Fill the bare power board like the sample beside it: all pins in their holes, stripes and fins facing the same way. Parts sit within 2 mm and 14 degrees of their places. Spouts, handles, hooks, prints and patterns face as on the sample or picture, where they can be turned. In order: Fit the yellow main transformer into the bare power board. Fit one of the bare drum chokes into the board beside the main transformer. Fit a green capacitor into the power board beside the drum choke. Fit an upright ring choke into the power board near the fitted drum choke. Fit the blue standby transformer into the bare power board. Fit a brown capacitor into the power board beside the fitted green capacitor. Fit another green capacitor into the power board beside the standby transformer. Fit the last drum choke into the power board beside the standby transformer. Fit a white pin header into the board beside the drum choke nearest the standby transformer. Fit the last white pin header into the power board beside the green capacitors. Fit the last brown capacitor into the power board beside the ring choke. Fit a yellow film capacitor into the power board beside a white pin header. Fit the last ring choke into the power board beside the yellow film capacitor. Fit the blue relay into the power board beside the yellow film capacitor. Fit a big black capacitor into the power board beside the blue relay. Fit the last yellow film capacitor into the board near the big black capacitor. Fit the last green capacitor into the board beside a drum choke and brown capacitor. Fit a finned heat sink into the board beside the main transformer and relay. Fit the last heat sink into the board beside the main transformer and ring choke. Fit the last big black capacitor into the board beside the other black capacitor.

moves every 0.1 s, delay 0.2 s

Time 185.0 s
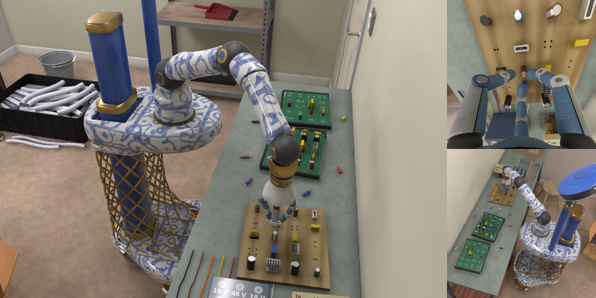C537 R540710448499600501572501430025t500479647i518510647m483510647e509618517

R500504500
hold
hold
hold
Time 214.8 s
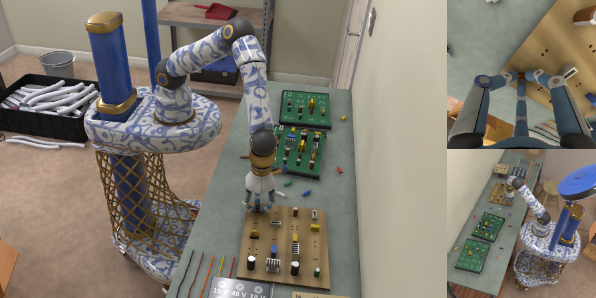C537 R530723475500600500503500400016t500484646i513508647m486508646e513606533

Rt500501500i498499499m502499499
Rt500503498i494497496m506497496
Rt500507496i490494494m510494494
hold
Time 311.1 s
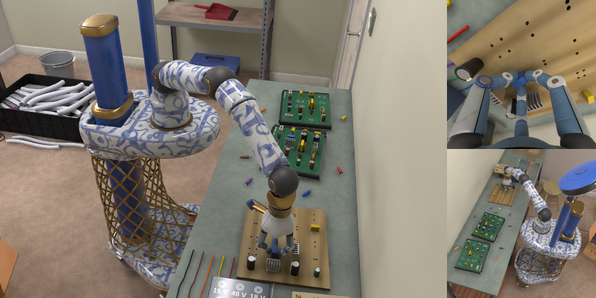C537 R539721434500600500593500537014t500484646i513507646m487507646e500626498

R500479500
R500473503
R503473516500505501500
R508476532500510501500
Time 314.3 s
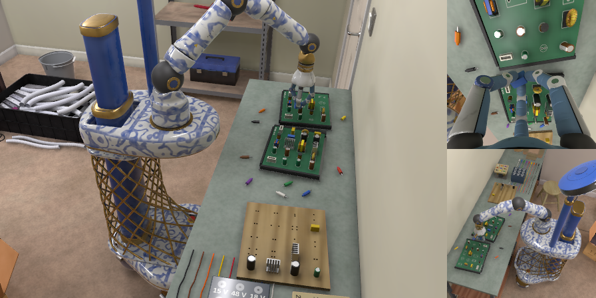C537 R580703603499600500562501422014t500485646i513507646m487507646e510600592

R514504558501513500500
R513507552500513500500
R509514539500512499500
R507521525501510499500
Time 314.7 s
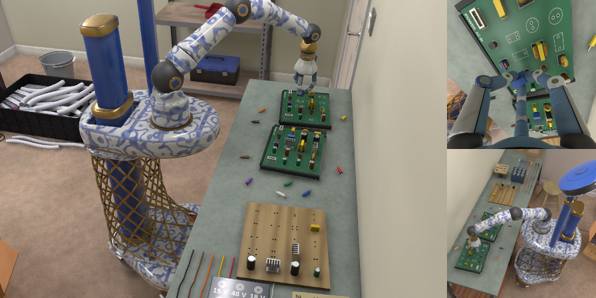C537 R586703629498600501546501411014t500485646i513507646m487507646e514613603

R504522512
R502520503
R500513499
R500508499
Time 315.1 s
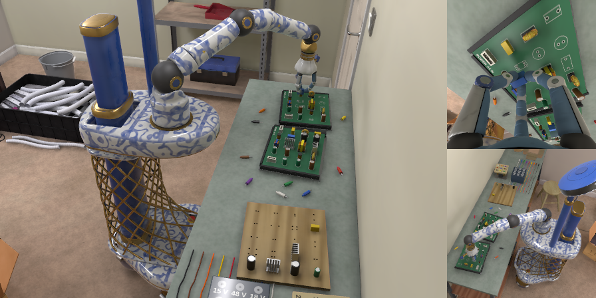C537 R589711641499600501533501406014t500485646i513507646m487507646e518625609

R500504500
hold
hold
hold
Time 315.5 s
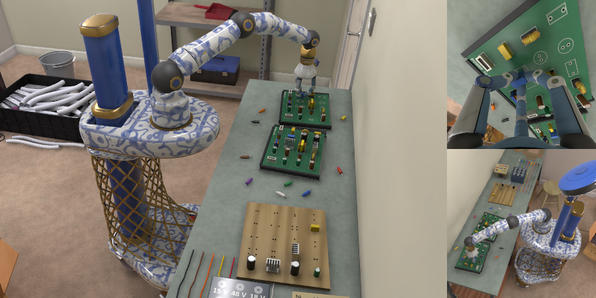C537 R589715641499600501534502406014t500485646i513507646m487507646e519627609

hold
R500501499
R501502499500501500500
R502503499
R502503500
R501504500
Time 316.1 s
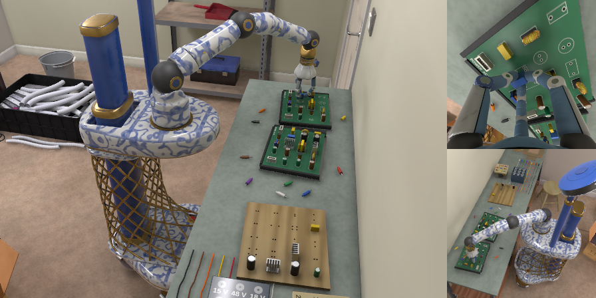C537 R589716641499600501533502406014t500485646i513507646m487507646e519627609

R501504500m507494496
R501505500
R500505500
R499505500
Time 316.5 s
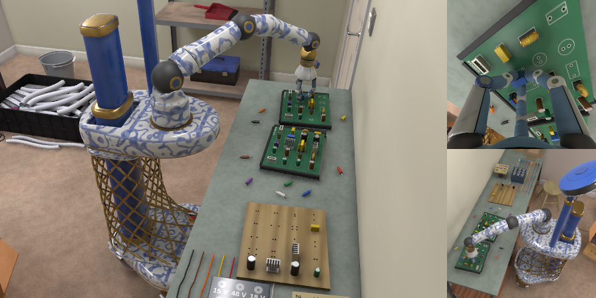C537 R590717641499600501533502406014t500485646i513507646m487507646e519629609

R500505500
R500504500
R500500500
hold
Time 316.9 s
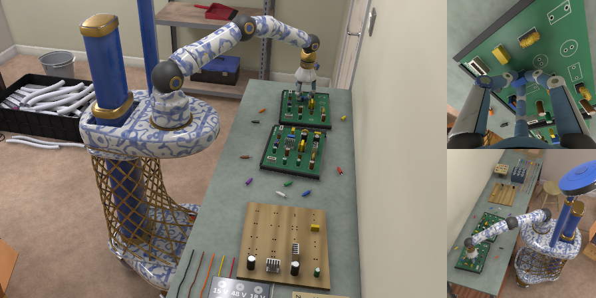C537 R590720641499600501533502406013t500485646i512507646m487507646e520630609

R500500500
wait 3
Ri494495496m507495496
Rt500503498i497497498m503497498
Rt500499500i500501500m500500501
Ri501501500m499500500
Rt500499500i501501500m499501500
Rt500498500i502501500m498501499
Rt500498500
hold
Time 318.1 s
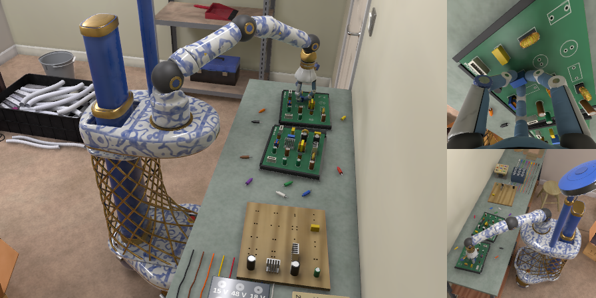C537 R590720641499600501533502406018t500482646i514508646m485508646e520630609

Ri502501500m499501500
Rm499501501
Rt500499500
Ri501501500
hold
Rm500501500
R500497500
R500493500
R500487500
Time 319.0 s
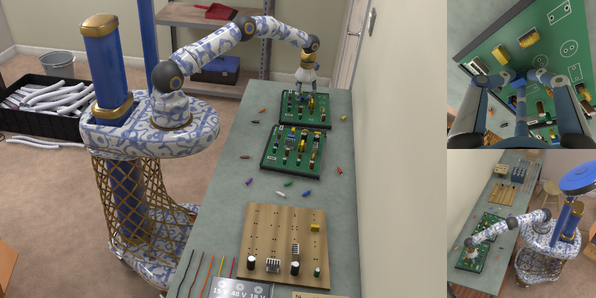C537 R590720641499600501533502406023t500480646i517510646m483510647e520630609

R500481499t500499500i501500500m499500500
R497478490500502500500t500496500i504502500m496502500
R492478477500505500500
R487482461499507500500
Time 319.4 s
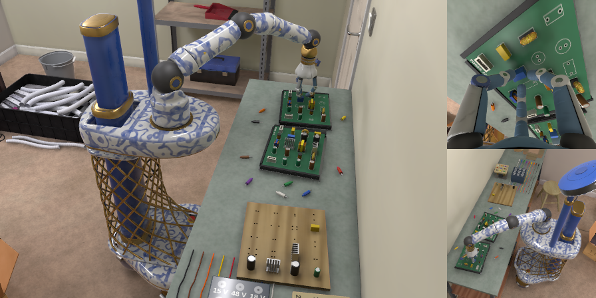C537 R590713640499600501533502405024t500479646i517510646m483510647e519627609

R484488448499508500500
R482493441500508500500
R481496438500508501500
R481497438499508501500
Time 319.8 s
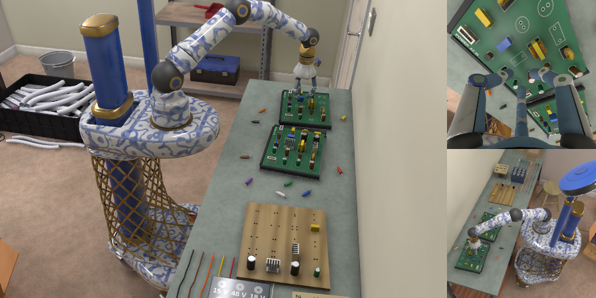C537 R584707623500600501523501403032t500476646i521512646m479512647e514612604

R481499439499509501500
R481499439499509500500
R481499439499508500500
R481499439499508501500
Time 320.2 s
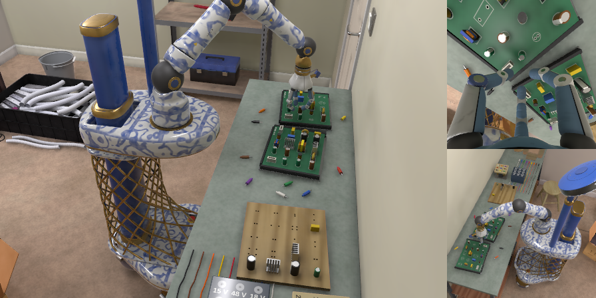C537 R576706597500600501511501401032t500476646i521512646m479512647e509599594

R481499439500508501500
R481499439500508501500
R481499439499508500500
R481499440499508500500
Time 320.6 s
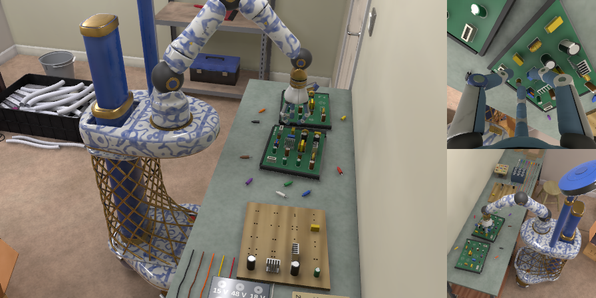C537 R568706572500600501499501400032t500476646i521512646m479512647e506592583

R482499440499508501500
R482499439500508501500
R481499439500508500500
R481499439499508500500
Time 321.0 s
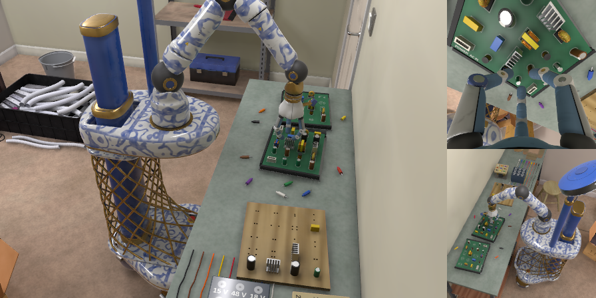C537 R560706546500600501488501401032t500476646i521512646m479512647e505589572

R481500440499508500500
R482500440499508500500
R481499439500508500500e506506475
R481499439500508501500e506508475
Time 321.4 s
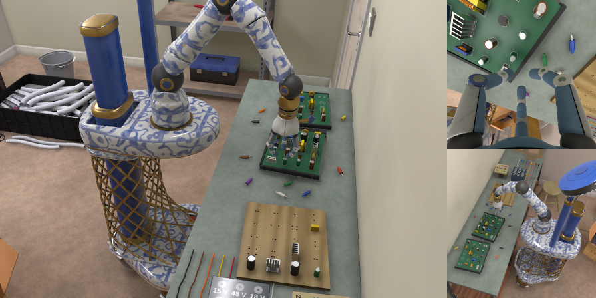C537 R552706521500600501476501403032t500476646i521512646m479512647e505588560

R482499439499508500500
R482499439499508500500
R481499439499508500500
R482499439499509500500
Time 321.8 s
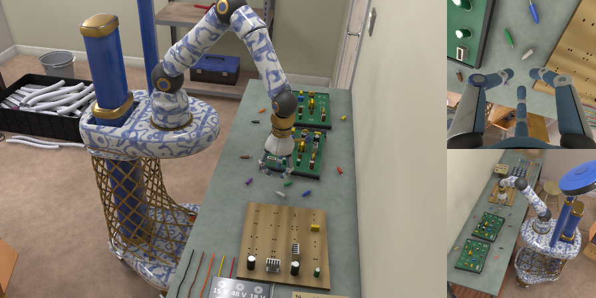C537 R545705495500600501465501406032t500476646i521512646m479512647e507592549

R481499440499508500500
R481499439499508500500
R481499439499508500500
R482500439499508500500
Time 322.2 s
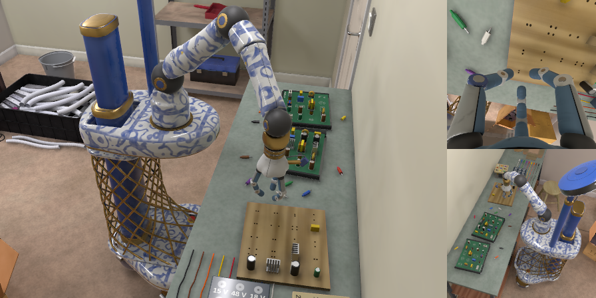C537 R537705470500600501454500411032t500476646i521512646m479512647e509598534

R482501440499508499500
R482502442499508499500
R483503445499508500500
R485505452499508500500
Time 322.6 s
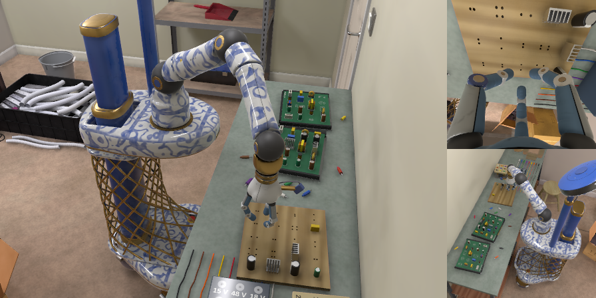C537 R529705444500600500444500417032t500476646i521512646m479512647e507608518

R488507459499508500500
R491509470499508499500
R494512481499508499500
R498511491499508499500
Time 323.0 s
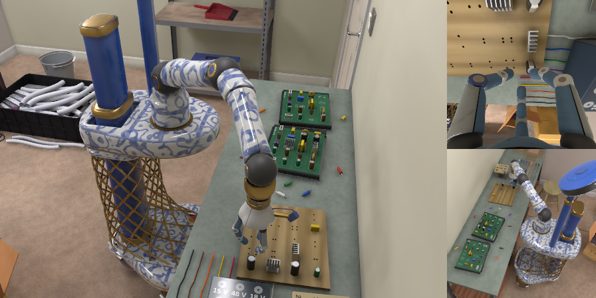C537 R523707425499600500435500424032t500476646i521512646m479512647e503622502

R499508496499509500500
R500505499499506500500
hold
R501500500500501500500
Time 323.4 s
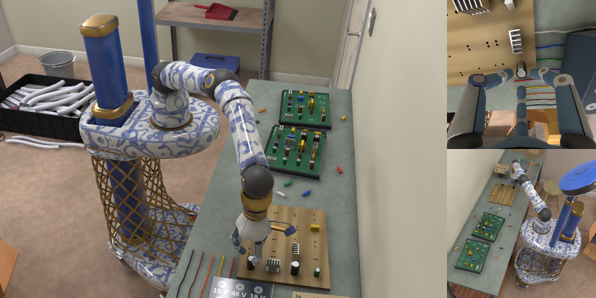C537 R521712422500600500426500433032t500476646i521512646m479512647e501629498

hold
R500500500500500500500
hold
hold
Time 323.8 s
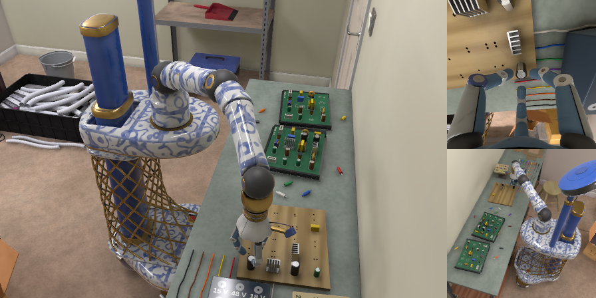C537 R522712421500600500425500434032t500476646i521512646m479512647e501629498

R500503501
R499507501
R499509501
R499508500
R500508500
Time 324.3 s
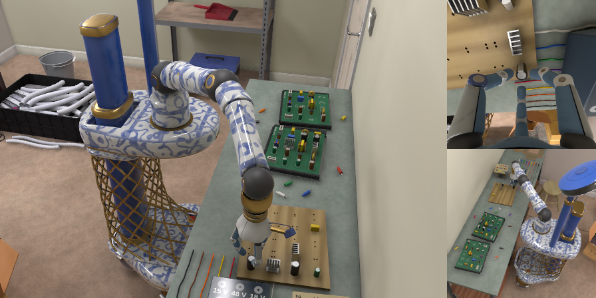C537 R522713422500600500425500434032t500476646i521512646m479512647e501629498

R500508500
R500507500
R500504500
hold
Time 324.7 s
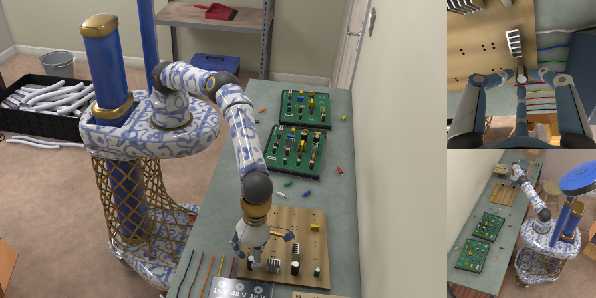C537 R522717422500600500425500434032t500476646i521512646m479512647e501631497

hold
R500500500t500504500i497498500m505497500
hold
Rt500504500i496498500
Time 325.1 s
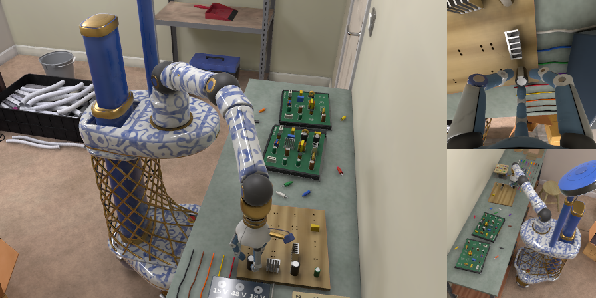C537 R522718422500600500425500434032t500476646i521512646m479512647e501631497

Rt500504500i496498500m505497499
Rt500504500i496498500m505497499
Rt500499500i500499500m501499500
Rt500503499i496498498m504497498
Rt500506497i492495496m509495496
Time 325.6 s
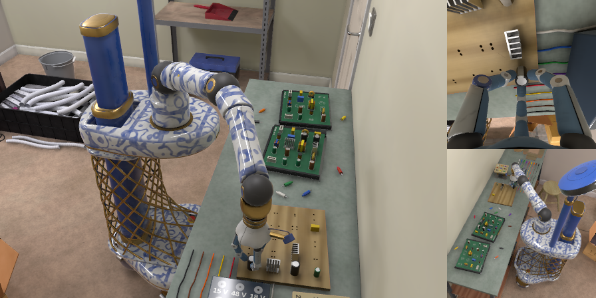C537 R522718422500600500425500434021t500481647i517510647m485509647e501631497

Rt500509496i489494495m511494494
hold
Ri490495495
hold
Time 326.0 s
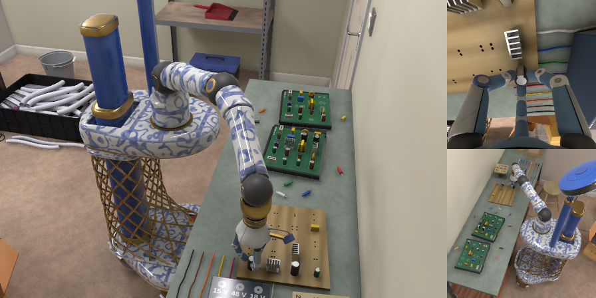C537 R522718422500600500425500434019t500482646i516509646m486508647e501631497

hold
R500497500
R500494500
R500490500
R500486500
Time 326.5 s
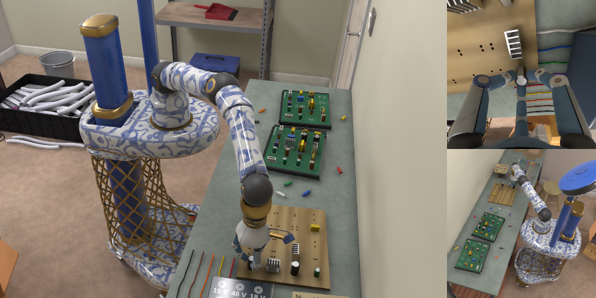C537 R522718422500600500425500434019t500482646i516509646m486508646e501631497

R500480500
R500475500
R500475501
R500478500
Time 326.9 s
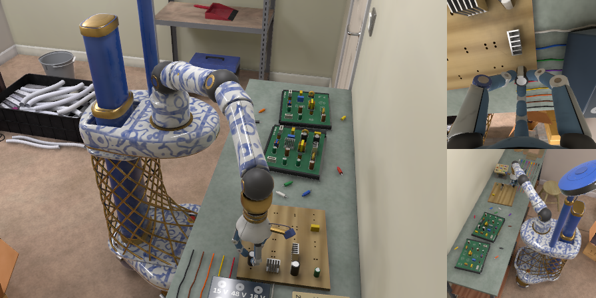C537 R522712422500600500425500434019t500482646i516509646m486508646e501628498

R500487500501500501500
R500495500
R500500500
hold
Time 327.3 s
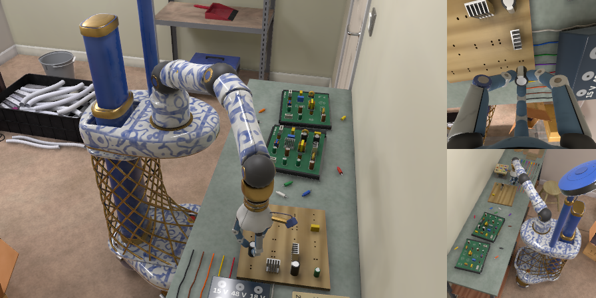C537 R522703422500600500425500434019t500482646i516509646m486508646e500625499

B500501500
B500509500
B500521500
B500532500
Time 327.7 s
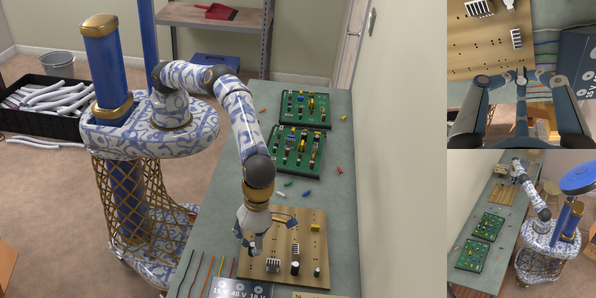C537 R522704422499600500425500434019t500482646i516509646m486508646e500626499

B501535500
B501527500
hold
hold
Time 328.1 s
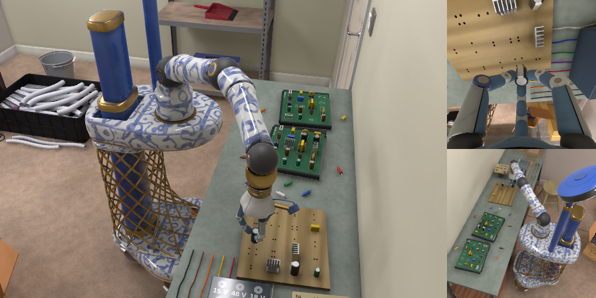C537 R525703434499600500425500434019t500482646i516509646m486508646e502626509

hold
hold
hold
hold
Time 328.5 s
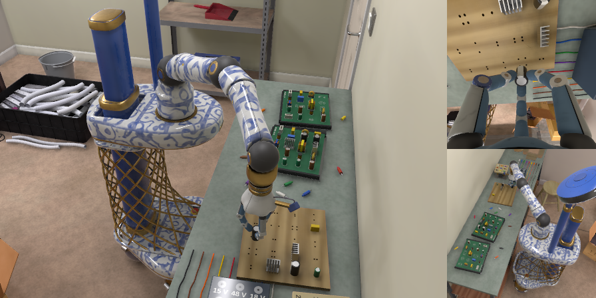C537 R525704435499600500425500434019t500482646i516509646m486508646e503626512

R501500501500499500500
R504499510500495500500
R507499521500490500500
R511499533500484500500
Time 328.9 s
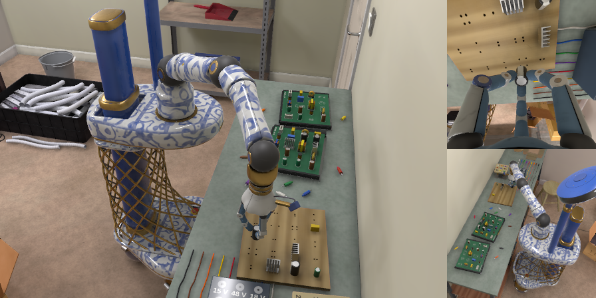C537 R525704436499600500426500433019t500482646i516509646m486508646e503626512

R515500542500479500500m509494495
R517500548501477500500
R518499551501477500500
R519499551501477500500
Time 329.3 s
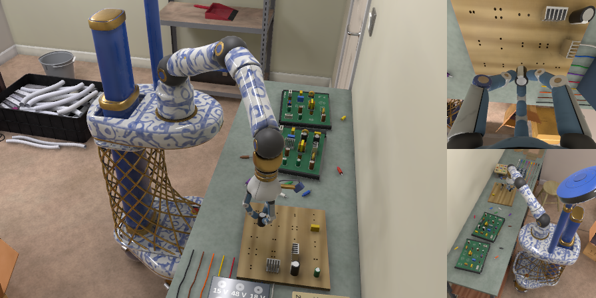C537 R531704450500600500445500417019t500482646i516509646m486508646e508615522

R519500552501477500500
R519500552501477500500
R519499552501477500500
R519499552500477500500
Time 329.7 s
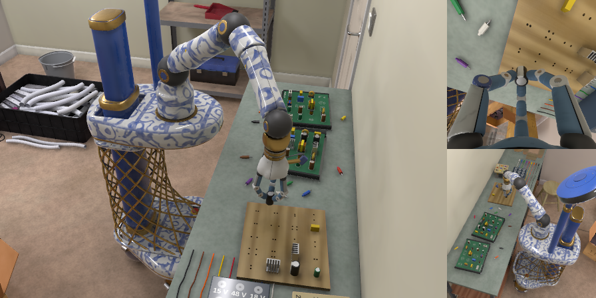C537 R539704472500600500476500403019t500482646i516509646m486508646e509603536

R519500553501477500500
R519500552501477500500
R519500551501477500500
R519499552500477500500
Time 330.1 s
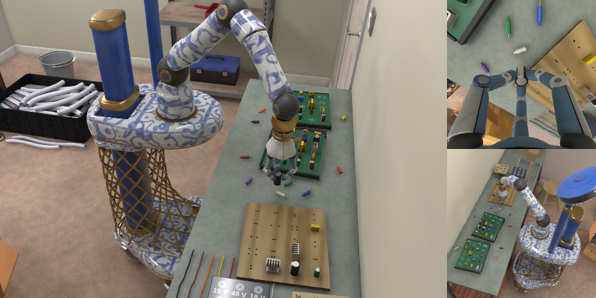C537 R547704494500600500509500400019t500482646i516509646m486508646e509595548

R519499552500478500500
R519500552501478500500
R519500551501477499500
R519500551501477499500
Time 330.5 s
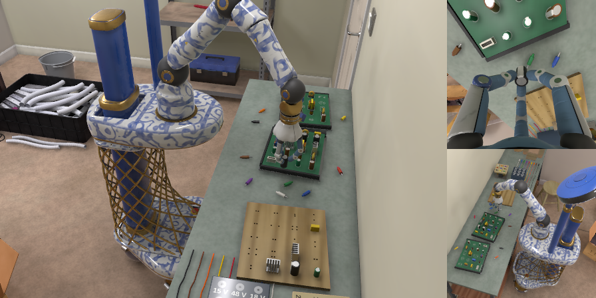C537 R555704516500600500541500409019t500482646i516509646m486508646e507590558

R519499551500477500500
R519500552500477500500
R519500552501477500500i491494495
R519500551501477500500
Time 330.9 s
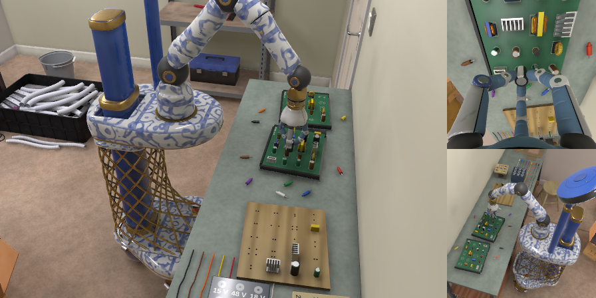C537 R562704535501600500566499425019t500482646i516509646m486508646e507588565

R519500551500477499500
R519500551500478499500
R519500552500477500500
R519500551500477500500
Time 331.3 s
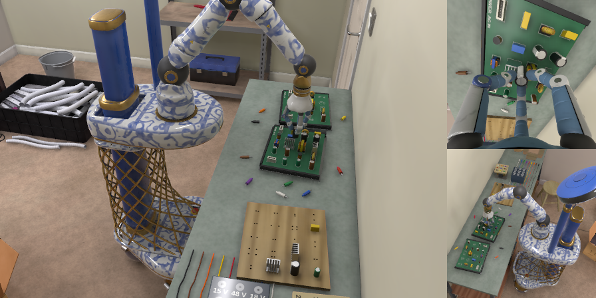C537 R571704559501600500589499454019t500482646i516509646m486508646e509589573

R519500552500477499500
R519500552501477499500
R520499552501477499500
R519500551500477500500
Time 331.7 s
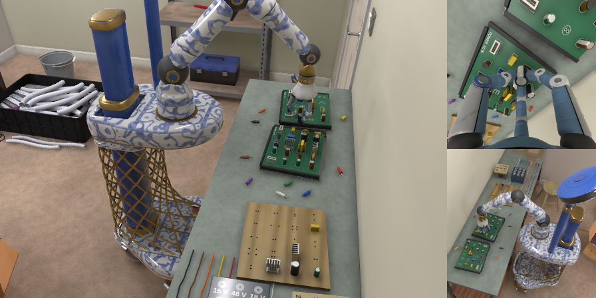C537 R579704581501600500599499486019t500482646i516509646m486508646e512591580

R519500552500477499500e512515522
R519500551500478499500
R519500551500478499500
R519500551500477499500
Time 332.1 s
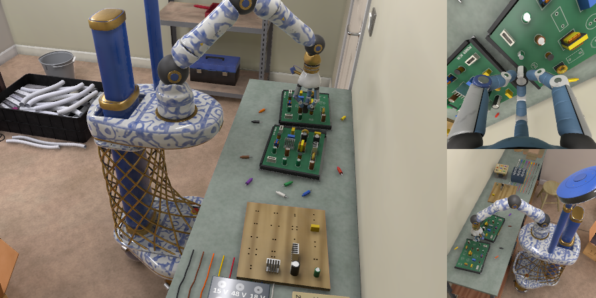C537 R587704603502600501598498519019t500482646i516509646m486508646e517597587

R519500551500477499500
R519499552500479499500
R518501549500482499500
R515504541500485499500
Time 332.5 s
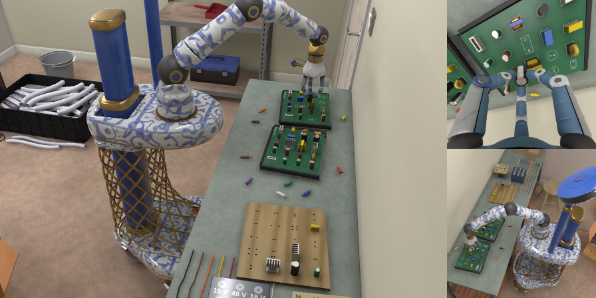C537 R595704624502600500587498550019t500482646i516509646m486508646e523606596

R511508530500489500500
R506513517501494500500
R503516505
R501513500
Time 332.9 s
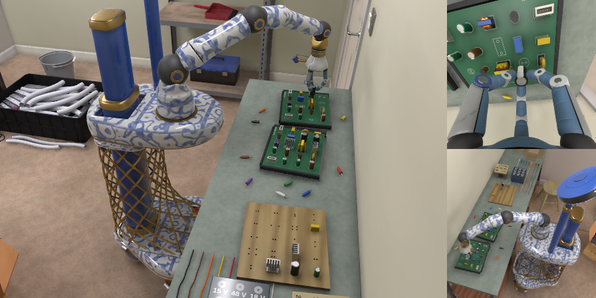C537 R600706640501600500575499566019t500482646i516509646m486508646e529620605

R500508499
R500504500500500499500
hold
hold
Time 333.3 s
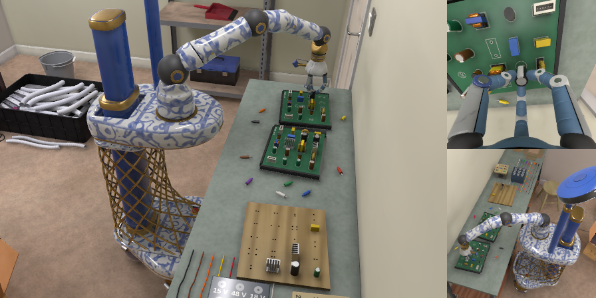C537 R601711640502600501575498566019t500482646i516509646m486508646e530623605

hold
hold
R499501500499500501500
R499502500498499502500
R499504500
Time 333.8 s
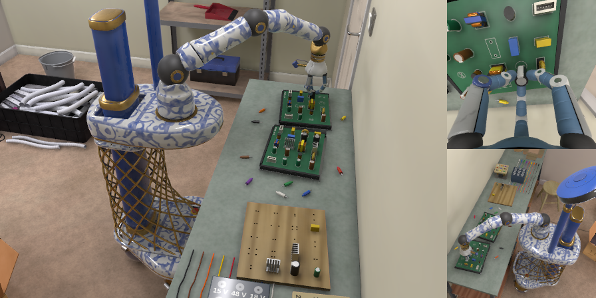C537 R601711640502600501575497566019t500482646i516509646m486508646e530623605

R499505500
R500504500
R500504500
R500504500
